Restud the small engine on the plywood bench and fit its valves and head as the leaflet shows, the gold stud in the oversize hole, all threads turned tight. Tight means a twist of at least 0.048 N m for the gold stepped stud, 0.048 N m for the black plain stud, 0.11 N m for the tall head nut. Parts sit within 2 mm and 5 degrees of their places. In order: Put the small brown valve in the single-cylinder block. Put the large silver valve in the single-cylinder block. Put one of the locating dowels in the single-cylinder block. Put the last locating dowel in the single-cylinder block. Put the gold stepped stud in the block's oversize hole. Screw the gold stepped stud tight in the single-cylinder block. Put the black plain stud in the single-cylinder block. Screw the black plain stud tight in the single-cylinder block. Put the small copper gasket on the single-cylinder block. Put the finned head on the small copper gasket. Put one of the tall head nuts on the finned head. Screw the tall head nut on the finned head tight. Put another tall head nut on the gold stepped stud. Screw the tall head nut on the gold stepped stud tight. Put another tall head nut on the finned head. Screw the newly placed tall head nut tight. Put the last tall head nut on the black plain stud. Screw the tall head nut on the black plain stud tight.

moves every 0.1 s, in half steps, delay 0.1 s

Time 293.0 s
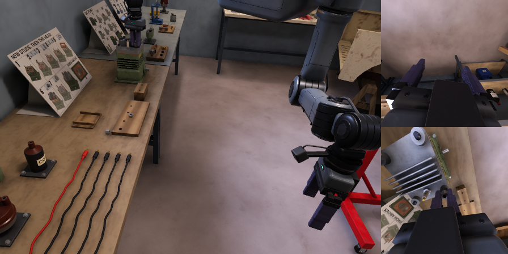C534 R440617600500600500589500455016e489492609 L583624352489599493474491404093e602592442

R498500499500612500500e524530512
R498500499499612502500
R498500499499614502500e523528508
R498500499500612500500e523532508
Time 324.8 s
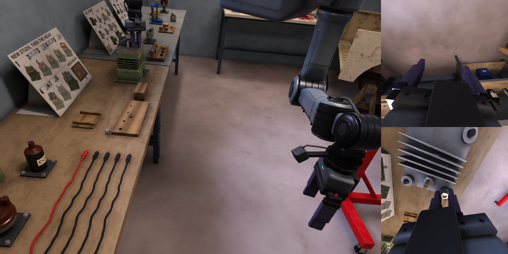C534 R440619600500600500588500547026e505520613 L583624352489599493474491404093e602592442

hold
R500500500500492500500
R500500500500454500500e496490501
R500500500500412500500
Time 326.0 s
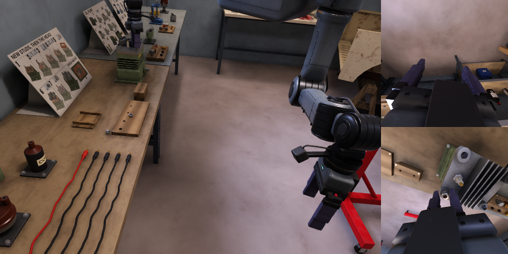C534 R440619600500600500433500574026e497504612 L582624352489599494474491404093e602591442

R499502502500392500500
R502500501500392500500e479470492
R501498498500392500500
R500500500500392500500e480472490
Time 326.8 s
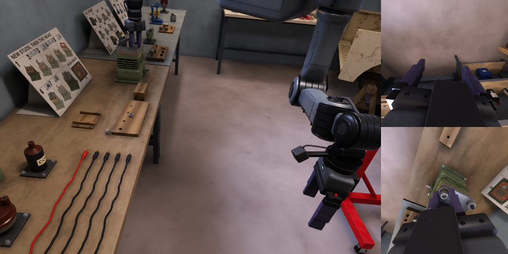C534 R440619600500600500433500425026e487491608 L583624352489599494474491404093e602591442

R500500500500392500500
R500500500500400500474e480482489
R500500500500438500500
hold
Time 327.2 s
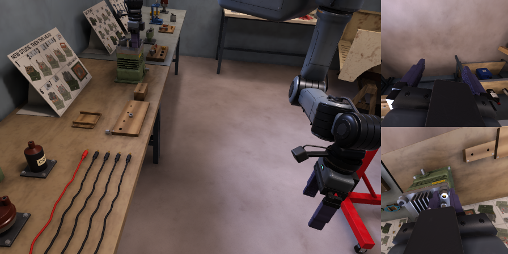C534 R440619600500600500496500400026e482488606 L583624352489599493474491404093e602591442

R502500501500498500500
hold
hold
hold
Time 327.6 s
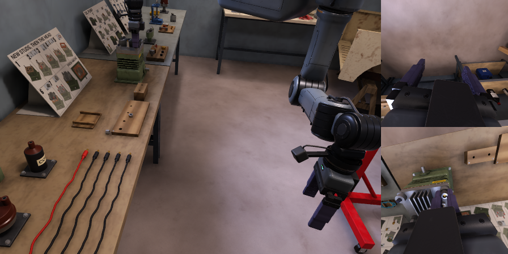C534 R440619600500600500497500400016e482488606 L582624352489599494474491404093e602592442

hold
R501500498500546500500
R501500498500590500500e520518511
R501500498500604500500
R501500498500606500500e524522512
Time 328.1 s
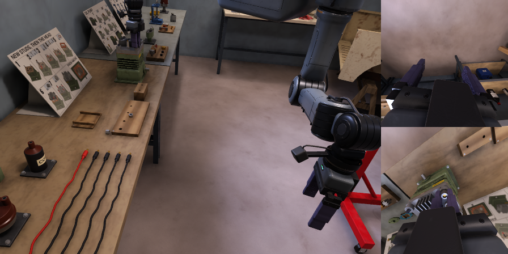C534 R440619600500600500446500416016e486490608 L583624352489599494474491404093e602592442

R501500498500606500500
R499500498500608500500e524524512
R499500498500608500500
R499500498500606500500e524528511
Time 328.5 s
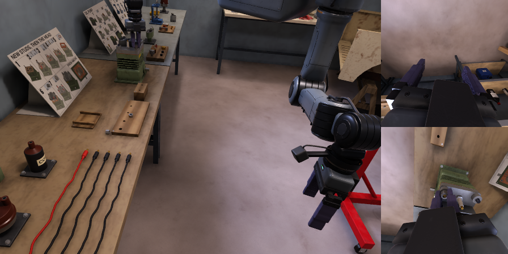C534 R440619601500600501402500483016e490496610 L583624352489599494474491404093e602592442

R499500498500606500500
R499500498499608502500e523534508
R499500498499606502500
R499500498500606500500e523534508
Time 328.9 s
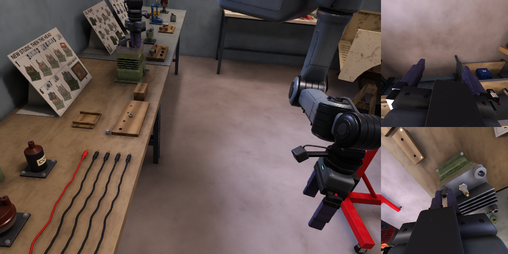C534 R440619601500600501420500560016e496502612 L583624352489599493474491404093e602592442

R497500497500606500500
R497500497499604502500
R497500497499586502500
R497500497500566500500e514524502
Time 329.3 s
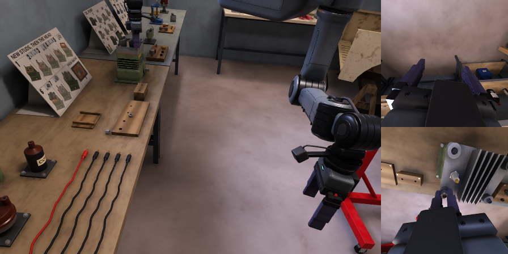C534 R440619600500600500481500598016e499508613 L583624352489599494474491404093e602591442

R496500499499556502500
R496500499499556502500
R496500499500556500500
R496500499500556500500
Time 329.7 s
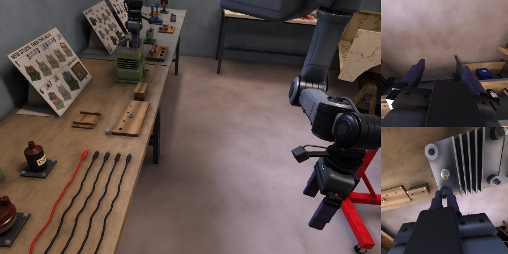C534 R440619600501600500523499597016e501512613 L583624352489599493474491404093e602592442

R498500499499558502500e515524500
R498500499499554502500
R499500498500534500500
hold
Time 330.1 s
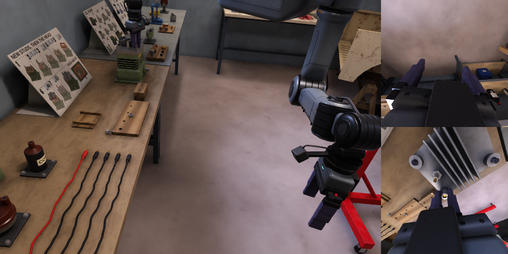C534 R440619600500600500554499584018e503516613 L583624352489599494474491404093e602591442

hold
R498500499499502502510
R498500499499502502509
hold
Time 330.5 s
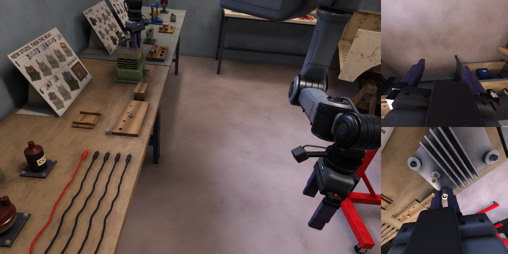C534 R440619600500600500555500583018e504516613 L583624352489599494474491404093e602592442

hold
hold
hold
hold
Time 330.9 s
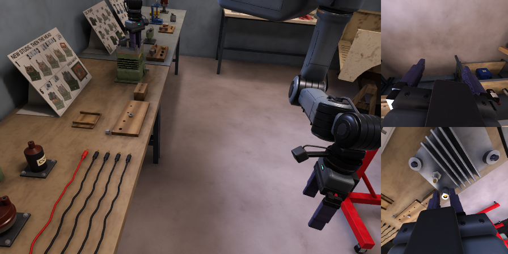C534 R440619600500600500556500583027e503516613 L583624352489599494474491404093e602592442

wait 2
R500492500500486500500
R500484500500472500500
R498476499502458501500
R495468495505444503500e501472502
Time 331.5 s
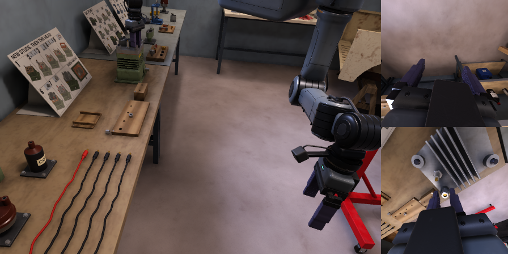C534 R440617600500600500543500590027e503513613 L583624352489599494474491404093e602592442

R493464488511434507500e508474502
R493466480516428508509e510472503
R491474464520428511500e503472503
R489484449522428512500e496478499
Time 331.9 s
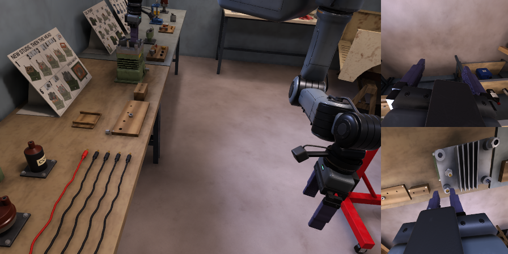C534 R438609597492599508492491599027e505506614 L583624352489599493474491404093e602592442

R492496436522424510500e484488500
R493506424521422508500e471496499
R496516414518422503500e456500493
R498522406517420498500e439504488
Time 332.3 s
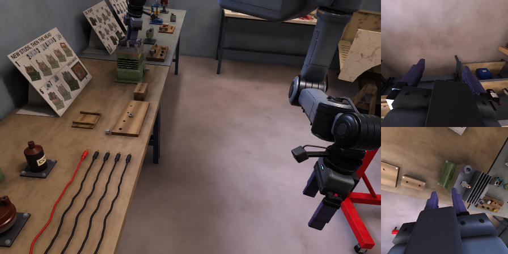C534 R436609581478596515439474575036e498505613 L583624352489599493474491404093e602592442

R499528402516418496500
R500532399514416493500
R503536395514416493500e405514467
R505540394514418495500e403518453
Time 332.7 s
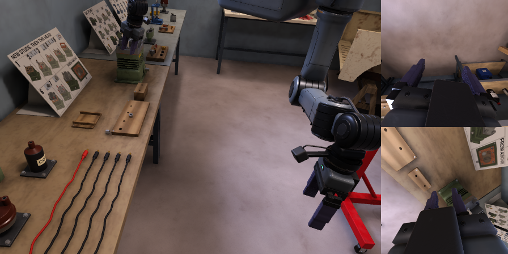C534 R436616559473596511406471520036e479507607 L583624352489599493474491404093e602592442

R505544396513418497500e392510440
R507546396513416497500e391510426
R509548397513416497500e402522418
R510548399513418497500
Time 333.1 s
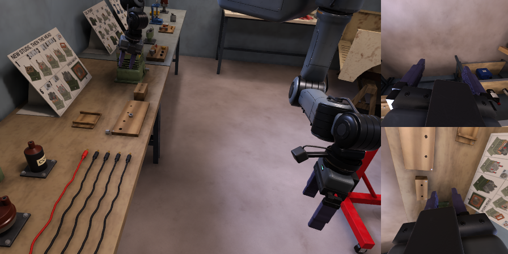C534 R438626535471596502414475456036e455510590 L582624352489599493474491404093e602592442

R513552404514418495500
R516552409513418491500
R518554418514420487500
R519554428514424485500
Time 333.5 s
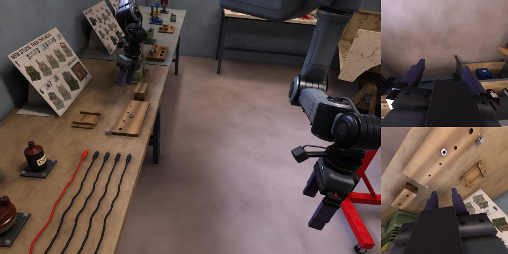C534 R441638514477597495457485411036e441519570 L583624352489599493474491404093e602592442

R523552444513426483500
R525550459511428480500
R523548475511440482500
R520542487510454486500
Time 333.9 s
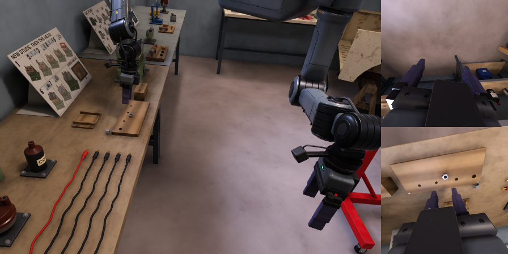C534 R446650503493600496510497401036e435526553 L583624352489599493474491404093e602592442

R516532496507468489500
R508522500502482494500
R502510501
hold
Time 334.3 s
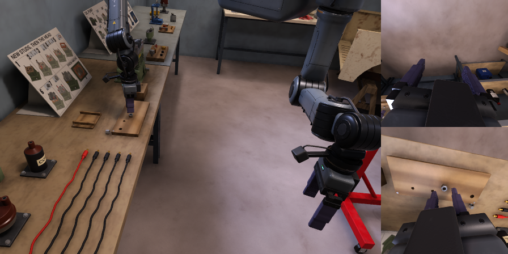C534 R449656502500600500531500405036e435529549 L583624352489599493474491404093e602592442

R500500500500500500500
R500500500
R500502500500500500491
R500510500500496500500
R500518500500494500500
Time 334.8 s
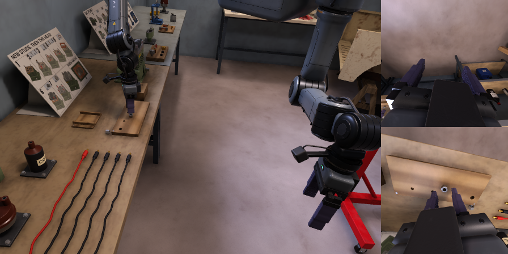C534 R449657502500600499532500405036e435530548 L583624352489599494474491404093e602592442

R502528499500494500500
R500532500500494500500
R500526500
R499516502
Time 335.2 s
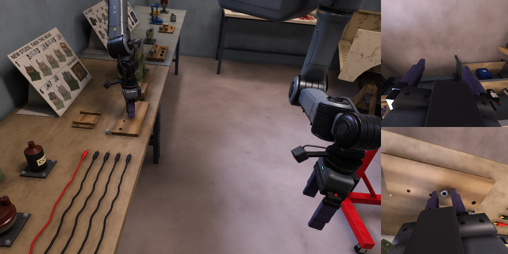C534 R449663502500600500536500407027e435533545 L583624352489599493474491404093e602592442

R500506500
hold
R500500500500500500473
hold
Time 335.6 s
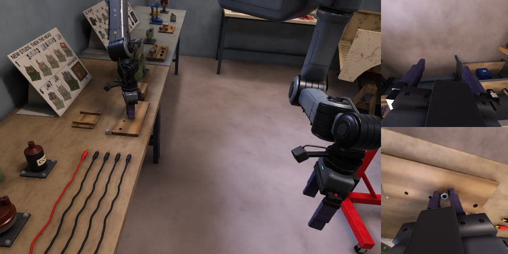C534 R449664502500600500536500407020e435534545 L583624352489599493474491404093e602592442

R500500500
hold
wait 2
R500492500
R499482502
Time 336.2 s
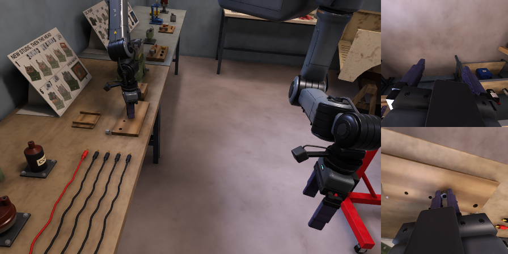C534 R449664502500600500536500407016e435533545 L583624352489599493474491404093e602592442

R494466509498500506500
R487452517497500512500
R478440536497498520500
R472432551496496530500e524462595
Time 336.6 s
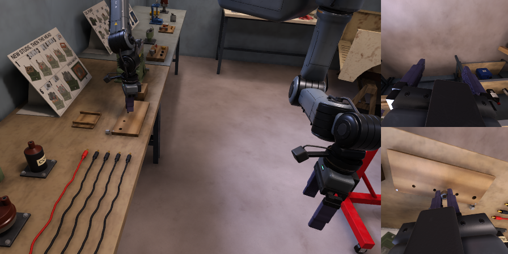C534 R446653506491600498537501407016e436527555 L583624352489599494474491404093e602592442

R464428567500490537500
R458426582506482541500
R456426588514474539500
R461432593522468533500
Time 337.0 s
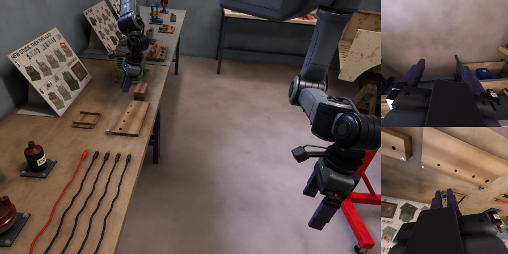C534 R437637523463593499546517413016e446517578 L582624352488599494474491404093e602591442

R462436595529462522500
R462440597536460512500
R463444600538460504500
R467446601538460498500
